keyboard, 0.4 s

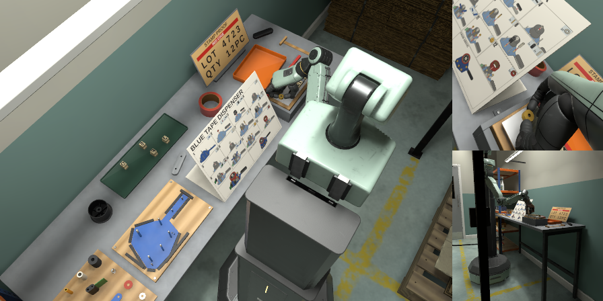R 199 1358 1031, 0 100 0, -99 0 11, 8, tips 22 37 128, 24 75 130, 8 52 89, -13 48 79. Base. Camera 2296, -2 87 50, 100 2 0

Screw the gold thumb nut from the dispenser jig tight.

> d1 e26 x8 thumb 1 3 -1 index 1 -5 -1 middle 0 0 -2 ring 0 0 -2
